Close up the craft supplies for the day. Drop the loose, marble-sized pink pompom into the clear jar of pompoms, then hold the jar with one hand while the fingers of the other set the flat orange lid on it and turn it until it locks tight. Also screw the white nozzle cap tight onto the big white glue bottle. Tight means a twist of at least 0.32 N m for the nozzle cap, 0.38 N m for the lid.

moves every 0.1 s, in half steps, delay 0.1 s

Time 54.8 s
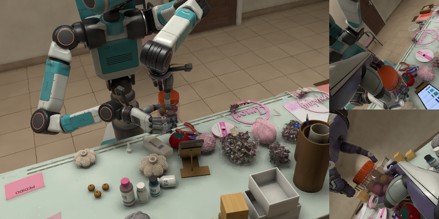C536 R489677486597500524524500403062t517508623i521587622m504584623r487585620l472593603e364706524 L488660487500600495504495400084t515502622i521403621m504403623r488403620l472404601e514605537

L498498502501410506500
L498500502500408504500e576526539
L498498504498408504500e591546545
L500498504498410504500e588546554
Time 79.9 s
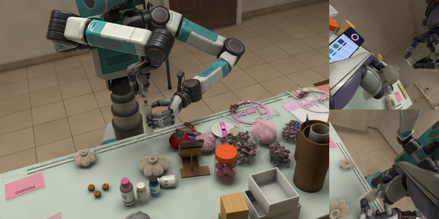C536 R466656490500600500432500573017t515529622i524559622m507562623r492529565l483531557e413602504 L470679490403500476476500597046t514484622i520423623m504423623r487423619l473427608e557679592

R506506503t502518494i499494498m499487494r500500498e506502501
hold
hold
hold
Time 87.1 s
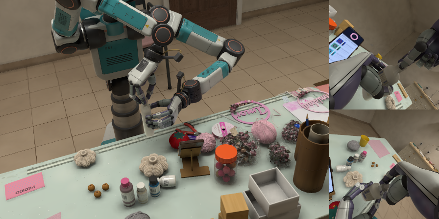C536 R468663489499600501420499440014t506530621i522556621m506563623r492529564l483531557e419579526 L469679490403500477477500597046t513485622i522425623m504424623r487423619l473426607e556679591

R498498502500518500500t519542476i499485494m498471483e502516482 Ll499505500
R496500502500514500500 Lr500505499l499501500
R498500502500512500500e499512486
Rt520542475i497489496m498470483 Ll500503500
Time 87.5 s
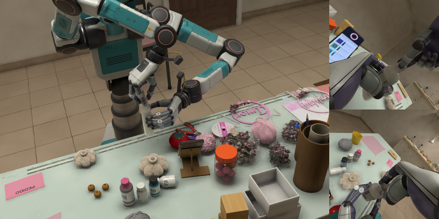C536 R468663489499600501414499450013t507530621i524554621m507563623r492529564l483531557e419583522 L469679490403500477477501597046t514485622i521424623m504424623r488423620l472427608e556680591

hold
R500498502500502500500
Rt520542475i496487495m498470482
Rt516533485i497489496m499476488r500500499
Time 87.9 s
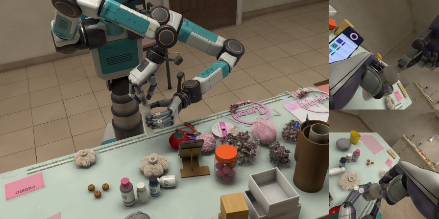C536 R468663489498600501412499452014t508531621i524555621m506564623r492529564l483531557e419584521 L469679490403500477477501597046t514485622i520424623m504424623r487423619l472427608e556680591

Rt506512497i499496499m499491497l500500501
Rt500499500i501500500m501500500r500500499l500500499
Rm502501500r499500500l501500500 Lt505467489
Ri500501500m501501499r499500500l501500500
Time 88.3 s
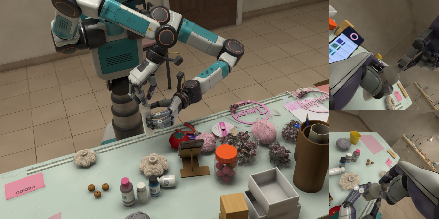C536 R468663489498600501412499452017t507529621i525556622m506565624r492529564l483531556e419584521 L469679490403500477477500597046t514486622i520424623m504424623r487424619l472427608e556680591

Rt501500499i499501500r500501500
R498500502t501497500i499503501m500502500r500500499
Rt503495500i500508501m500505499r500500503l500500502
Rt505495501i499515501m500508499r500501505l500500508
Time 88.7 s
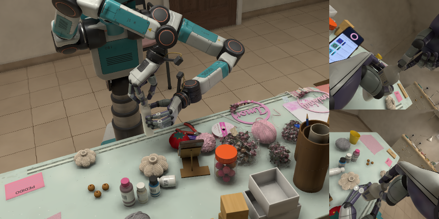C536 R468663489498600501412499453021t508527621i525559622m506567623r492529565l483531556e419584521 L469679490403500477477501597046t515485622i520424623m504424623r488424619l472428608e556679591

R500498502t505498501i498514500m500504500r500501506l500500506
R500498500500494500500t504501500i498506499m501500500r500501504l500501509
R500500500500466500500t502502500i500499499m500497500r499501503l499501505e467510473 Lt500468489i500521496
R500500500502436500500t502501500i500496499m500497500r499501503l499501505e439516456
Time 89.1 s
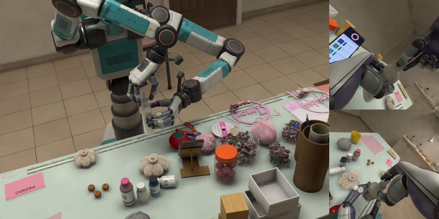C536 R468663489498600501414499448032t514525622i523572623m507572623r492530572l483531564e419584521 L469679490403500476476500597046t517485622i520423623m503424623r487424619l472429608e556679591

R500498500502422498500r500501503e430512461
R500498502500426498500i500499500r500501503e432514465
R498502504500454500500m500499500l501501502
R496506504500484500500t500501500r500500502l501501502 Lt499468489l501500500
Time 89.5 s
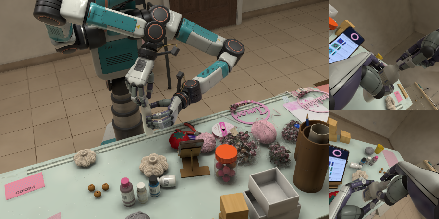C536 R468663489498600501453500412029t515525622i523569623m506570623r491532576l481532568e405587512 L469679490403500476476500597046t517485622i520424623m503424623r487424619l472429608e556679591

hold
hold
Rl500500501 Lm501512497l500503500
Rl500500501
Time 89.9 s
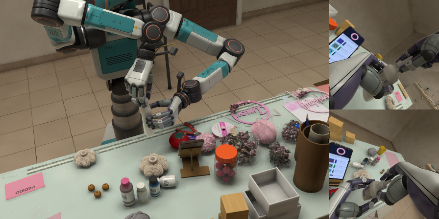C536 R468664490498600501455500411028t515526622i524569623m506569623r492532578l482533569e403587511 L469679490403500476476500597046t516485622i521424623m503424623r487424619l473427608e556679591

R500500502
Rl500500501
R500500504 Lt499468489l501501500
R501500506
hold
R500498502 Ll500503500
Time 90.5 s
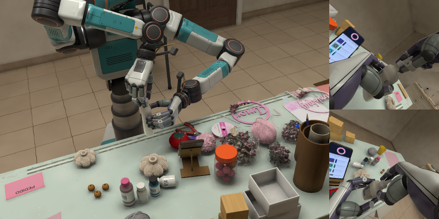C536 R468664490498600501455500411028t515526622i524569623m506569623r492532578l482532570e403587511 L469679490403500476476500597046t515485622i521424623m504424623r487424619l473428608e556679591

hold
hold
Rt500502500i500499500m500498500
Rt500505500i500496500m500495500
Rm500495500
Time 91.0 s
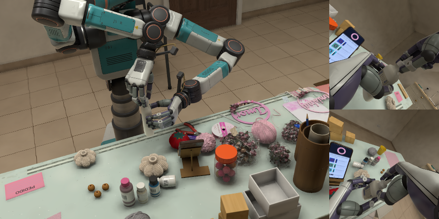C536 R468664490498600501455500411027t515527622i524569623m506568623r492532578l482532570e403587512 L469679490403500476476500597046t515485622i521424623m504424623r487424619l472428608e556679591

Rt500504500i500498500m500495500
Rt500504500i500501500m500501500
Rt500501500i500498500m500498499
Rt501507498i499494499m500494498r500499498l501500499
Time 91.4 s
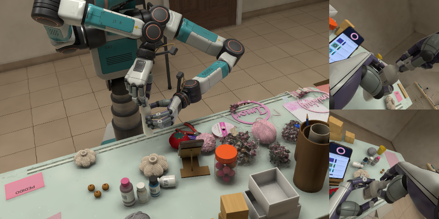C536 R468664490498600501455500411021t515531622i524568623m506566624r492532578l482532570e403587512 L469679490403500476476500597046t515485622i521424623m504424623r487424619l472428608e556679591

Rt501512495i499490498m499490496r500499496l501499496
Rt502516494i499489498m499489496l502499496
Rt501513495i499492498m500492497r500499496l502499496
Rt501510497i499494499m500494498r500499496l502500496
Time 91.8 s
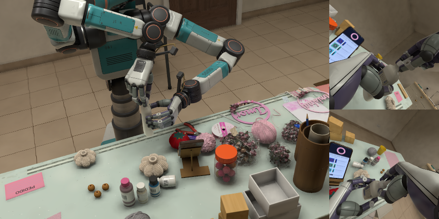C536 R468664490498600501455500411017t515532621i524566623m506564623r492531575l483531566e403587512 L469679490403500476476500597046t515485622i521424623m504424623r487424619l472428608e556679591

Rr500499496l501499496
Rr500499496l501499496
Rr500499496l500499496
Lr500504500l501502500
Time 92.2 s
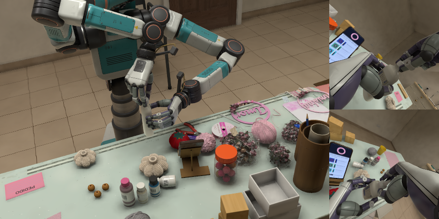C536 R468664490498600501455500411018t515532622i524566623m506564623r492529571l484530561e403587512 L469679490403500476476500597046t515485622i521424623m504424623r487424619l472428608e556679591

Rt500505498i499497499m500497499r500500499l500501500
Rt500499500i500501500m500501500r500501502l500500502
Rl500500502
Ri500501500m500501500
Rt500499500m500501500
Rt500498500i500501500m500501500
Rt500497500i500503500m500503500
Rt500497500i500503500
Ri500502500
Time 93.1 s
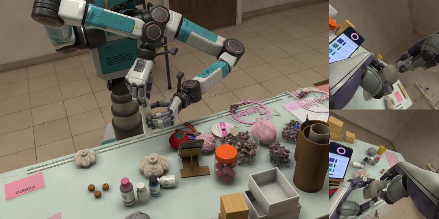C536 R468664491498600501455500411023t515530622i524569623m506567623r492530571l483530561e403587512 L469679490403500476476500597046t515485622i521424623m504424623r487423620l473427607e556679591

Ri500499500r500500503l500501504
R502500500t500499500r500500504l499501505
R504498498r500500504
Rr499501504l499501506
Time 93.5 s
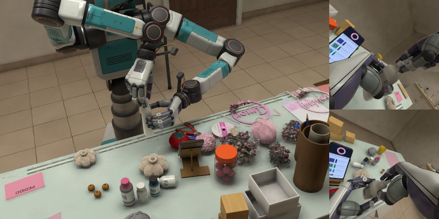C536 R468664490498600501455500411027t515527622i524570623m506569623r492530574l483531564e404588512 L469679490403500476476500597046t515485622i521424623m504424623r487423620l473427607e556679591

Rl500501505
R498500498l500501504
hold
hold
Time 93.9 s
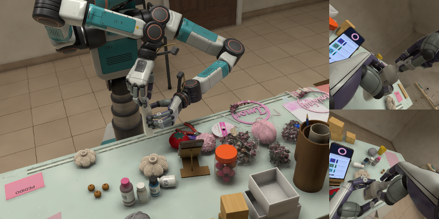C536 R469664490498600501455500411028t515527622i524570623m506569623r491531578l482532569e404588512 L469679490403500476476500597046t515485622i521424623m504424623r487423620l473427607e556679591

hold
Rt500501500i500497500m500497500
R500500502t500504501i500494500m500494500
Ri500494500
Rt500505500i500493499m500499499
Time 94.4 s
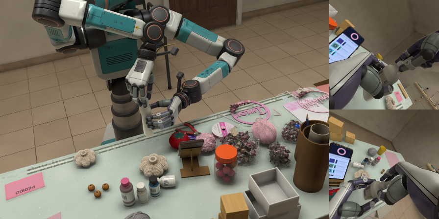C536 R469664490498600501455500411024t515528622i524567623m506567623r491531578l482532570e404588511 L469679490403500476476500597046t515485622i521424623m504424623r487423620l473427607e556679591

Rt500506499i500494499m500500499
Rt501506498i499497499m500496498
Rt501511496i498495499m500491498r500499496l501500498 Lr501505499l499503500
Rt502513495i498493498m500490497l502499496
Rr501499496
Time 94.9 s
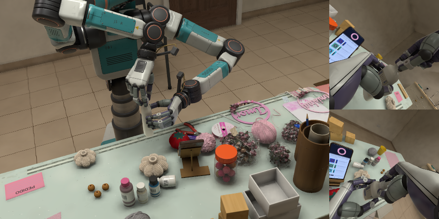C536 R469664490498600501455500411018t515531622i524563623m506565623r491531577l482532569e404588511 L469679490403500476476500597046t514485622i521424623m504424623r487423620l472428607e556679591

Rt501513496r501499496l502499496
Rr500499496l501499496
Ri499493499r500499496l501499496
Rt501514495r500499496l501500496 Lr500505499l501502500
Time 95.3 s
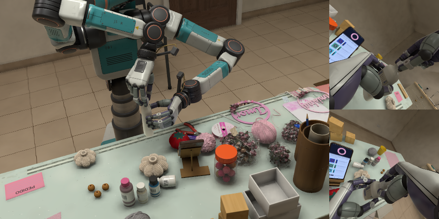C536 R469664490498600501455500411018t515531622i524563623m506564623r492529573l484530563e404588511 L469679490403500476476500597046t514485622i521424623m504424623r488423620l472428607e556679591

Rt502519493i498490498m499489496r500499496
R500498502500506500500t504529486i497484495m499484493r500499496l500501499
R500498502500512500500t505535482i497481494m499481491r500499496l500501499
R502500502500520500500i497481494m499480491r500500496l500500498
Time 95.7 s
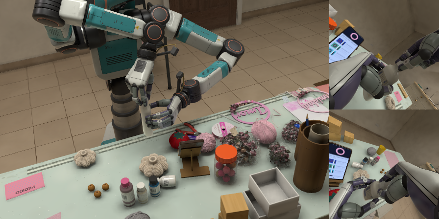C536 R468664490498600501453500412017t514532622i524562623m506564623r492528569l484530560e404588512 L469679490403500476476500597046t514485622i521424623m504424623r487423619l473427607e556679591

R502498502500526500500t506536480i497480493m499479490l500500498
R500498502500532500500t508539477i496478492m500477488r500500497
R500498500500536500500t509539477i496477492r500500497
R500498500500540500500
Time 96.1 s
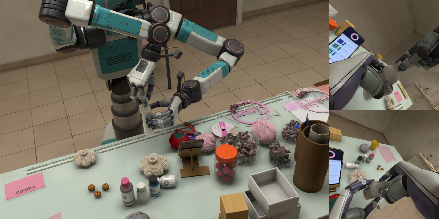C536 R469664490498600501435500424014t512533621i526561623m503563623r492528566l483531557e408589512 L469679490403500476476500597046t514485622i521424623m504424623r487423619l473427607e556679591

R500498500498540500500
R498498500498540500500t510539476i490483493m499477488
R498498500500538500500t511532483i490488495m499480490r500501497l500501500e523506506
R500498500500532500500t513532483i491487495m499479490
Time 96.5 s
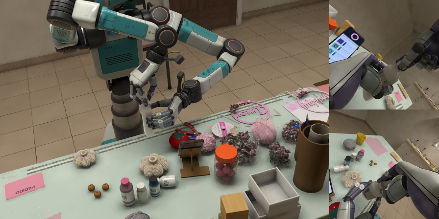C536 R469664490498600501415499447011t509534621i530556621m507565623r492528565l483531557e414591512 L469679490403500476476500597046t515485622i521424623m504424623r487423619l473427607e556679591

R500498502500528500500t516535480i492484494m498475488
R498498502500522500500t519538477i494481493m499472486l501500501
R500498502500514500500m495471485
Rt522539476r499500499 Lt502468490r500504500l499503500
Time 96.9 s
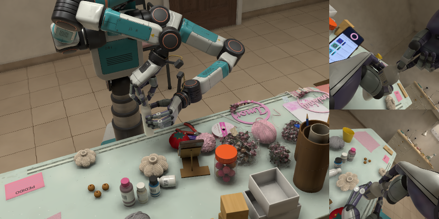C536 R469664489498600500407498463012t503535620i523557622m506567624r492529563l483531556e417592513 L469679490403500477477500597046t514485622i521424623m504424623r487423619l473427607e556679591

Rt526540475i498484494
Rt528541473i500486494 Lt504467490i500518497
hold
hold
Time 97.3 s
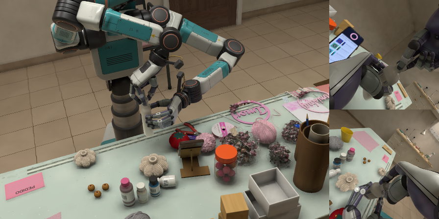C536 R469664489498600500407498464012t503534620i523556621m507566623r492529564l483531556e418593513 L469679490403500477477501597046t513486622i521425623m504424623r487423620l472427607e556680591

Rt525540474i496483493m498471484l500500501
Rt518530485i496487495m498478490r500500499 L500498500
Rt505509498i497496499m499493498r500500499l501500500
Rt497499500i496501500m501501500r501500500l501500500 Lt503467489i499520496r500505499
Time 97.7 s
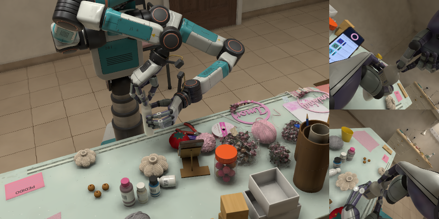C536 R469664490498600501407498464011t508535620i529556621m506566624r492529564l483531556e418592513 L469679490403500477477500597046t515485622i522424623m504424623r487423620l472427607e556679591

Rt499499500i498501500m501501500r499500500
Rt501499500i499501500r499500500
R498500502500502500500t501499500i499501500m500500499 L500500498
Rt501497499i500504500m500502499
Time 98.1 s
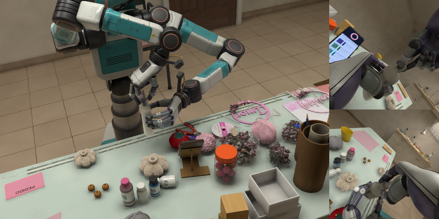C536 R469664490498600501407499465016t504533620i526558622m507570624r492529564l483531556e418593513 L469679490403500477477500597046t514486622i522425623m504424623r487424620l473427607e556679591

Rt504492501i501510501m500505499r500500503l500499504 L502498500
Rt507489501i499517501m500508499r500501507l500500504
Rt507489501i499521500m500509499r500501505l500500507
Rt506493501i497512500m499504500r499503506l500501510
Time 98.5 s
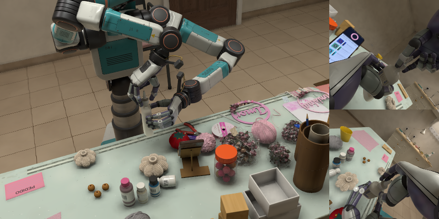C536 R469664490498600501406498465035t510524621i526571623m507577623r492529569l483531559e418593513 L469679490403500476476500597046t515485622i521424623m504424623r487424619l472428607e556679591

Ri498503500m499500500r499502507
R500494500i499497500m500497500r500501506l500501506
R500480500t501500500i500496500m500497500r500500504
R498464500t501500500l500501502
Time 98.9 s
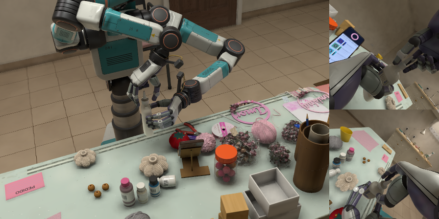C536 R469663490498600501406498465044t514519622i524578623m506578623r491531577l482531568e418592513 L469679490403500476476500597046t516485622i521424623m504424623r487424619l472428607e557679591

R490440497500494500500l500501502
R477426492500484500500
R454440482500466498500e432462507 L498498502
R435462470500450498500e403466500 L500500500500500498500
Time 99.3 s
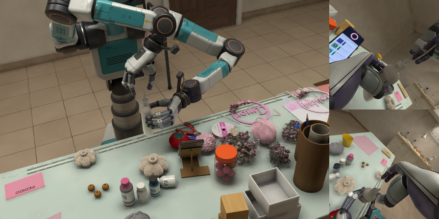C536 R465651488498600501410499457042t515519622i524576623m506576623r491531578l482532570e413588515 L469679490403500476476500597046t516485622i521424623m504424623r487424619l472428607e556679591

R424472463500442498500e385478495 L502500498497504492500
R420476464500440498500e375490494 L502502500494510482500
R420476464500440500500e369502499 L502506500491518469500l501501500
R420476464500440500500e368514503 L500508500485524455500
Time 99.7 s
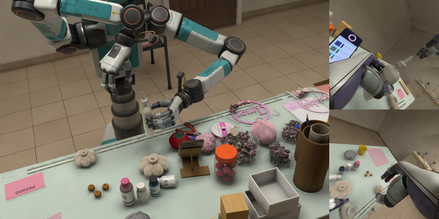C536 R449645480500600500437500423042t515519622i524576623m506576623r491531579l482532570e389582514 L469680490402508481482505598046t516485622i521424623m504424623r487424619l472428607e557677590

R422478466500442498500e370524507 L500510500485526449500e513438467
R427478469500448498500 L498508500485528447500e509440465
R446484479500462500500 L498510500485528447500e504442463
R469492487500478500500 L498510498483528447500e500444462
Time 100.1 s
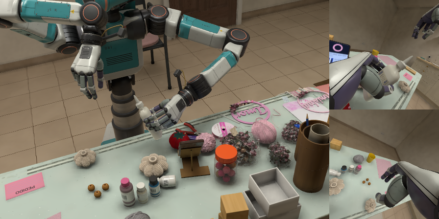C536 R432640473501600500473500404042t515519622i524576623m506576623r491531579l482532570e360587516 L469684490410544498507519598046t516485622i521424623m504424623r487424619l473428607e560664583

R487494495500490500500 L498510500483528447500
L496510504483528447500
R500498500 L496510502483528447500t501467489
L494512501485528447500
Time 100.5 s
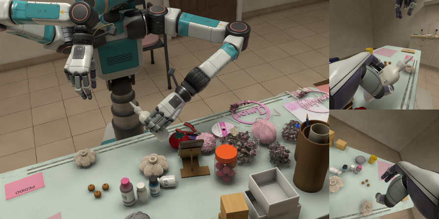C536 R430639472501600500480500402042t515519622i524576623m506576623r491531579l482532570e354590517 L470688491435576507536523591046t516485622i521424623m504424623r487424619l473428607e560653575

L492512503485530447500
R498498502 L492512503483530447500e480452458
L492516503483528447500
L492520505485526451500
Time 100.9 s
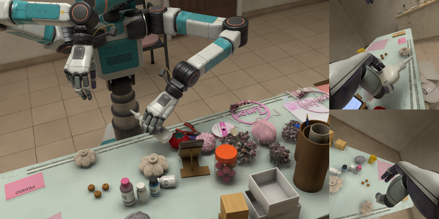C536 R430639472500600500480500402042t515519622i524576623m506576623r491531579l482532570e354590517 L470692491467594507559515579046t516485622i521424623m504424623r487424619l473428607e556644566

L497532506488520461500
L498544504491514471500
L498558504494508484500
L496566502497504494500t500467489l500501500
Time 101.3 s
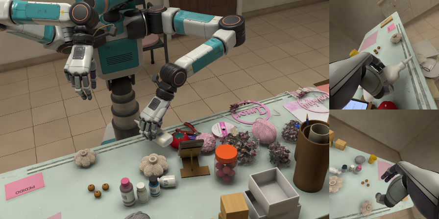C536 R430639472501600500480501402042t515519622i524576623m506576623r491531579l482532570e354590517 L470701491499600500574501567046t516485622i521424623m504424623r487424619l473428607e551639559

L498558500e495524492
L500544500e495516494
L500530502
L500520502
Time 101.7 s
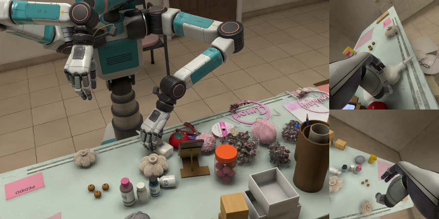C536 R430639472501600500480501402042t515519622i524576623m506576623r491531579l482532570e354590517 L470713492500600500575500566046t515485622i521424623m504424623r487424619l473428607e550644557

hold
hold
R500500500 Lt499468490i499519497l500502500
L500502500t499484497i499509499m500505499r500502500l500501500
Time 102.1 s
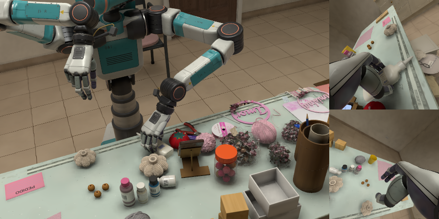C536 R430639472501600500480501402042t515519622i524576623m506576623r491531579l482532570e354590517 L470715492500600500575500566046t515485622i521424623m504424623r487424619l473428607e550646557

Lt500501500i501500500m500499500r500499500l500499500
Li500499500
Lm500499500r500499500
R500500500 L498502502t500500499i500499500r500499500l500499500
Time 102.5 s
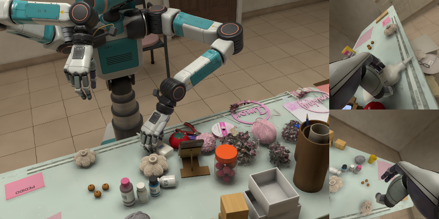C536 R430639472501600500480500402042t515519622i524576623m506576623r491531579l482532570e354590517 L470715492500600500575500566051t515488623i521422623m504422623r487423619l473427607e550646557

R502498500 L500500502t500501500i500499500m500499500r500498500l500498500
Lt500504499i500495500m500495500r500495500l501496500
Lt500506500i500491500m500491500r500492500l500488498
L500500500t500506499i500490499m500489499r500490500l500487497
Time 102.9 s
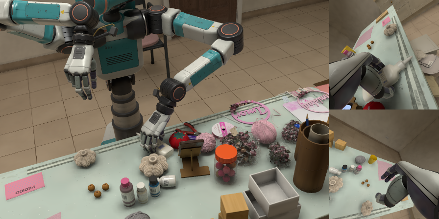C536 R430639472501600500480501402042t515519622i524576623m506576623r491531579l482532570e354590517 L470715492500600500575500566054t515489622i521420623m504420623r487421619l473425607e550646557

R496500502 L498500500t500506500i500490499m500490500r500489500l499488497
Li500495499m500495500r500493500l499492497
Lt500501500i500498500
R500498500
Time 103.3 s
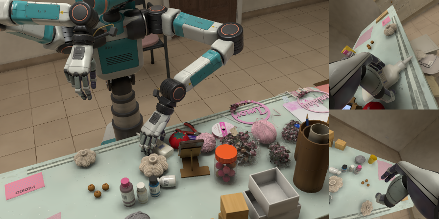C536 R430639472501600500480501402042t515519622i524576623m506576623r491531579l482532570e354590517 L470715492500600500575500566074t515497622i521408622m504409623r487408620l472409604e550646557

L500498500
L500490500
L500478500
L500456502
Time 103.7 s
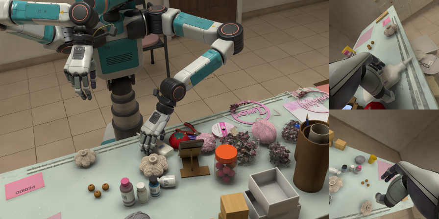C536 R430639472501600500480501402042t515519622i524576623m506576623r491531579l482532570e354590517 L470714492500600500575500566073t515496622i521408622m504409623r487408620l472408603e550646557

L500430502
L506412501e509452513
L515406505e510450517
L527408509e517456530
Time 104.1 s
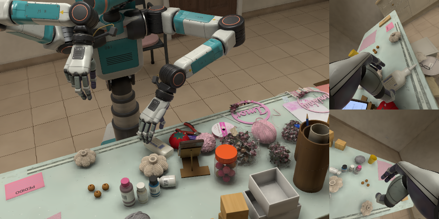C536 R430639472501600500480501402042t515519622i524576623m506576623r491531579l482532570e354590517 L471698492500600500575500566073t515496622i521408622m504409623r487408620l472408603e551639559

L544416516
L556420520
L562422522
L560426520
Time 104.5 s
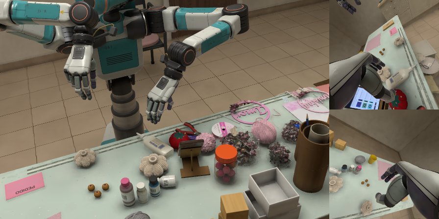C536 R430639472501600500480501402042t515519622i524576623m506576623r491531579l482532570e354590517 L481680495500600500575500566073t515496622i521408622m504409623r487408620l472408603e556631568

L558432520
L546446516
L531464511
L515482505
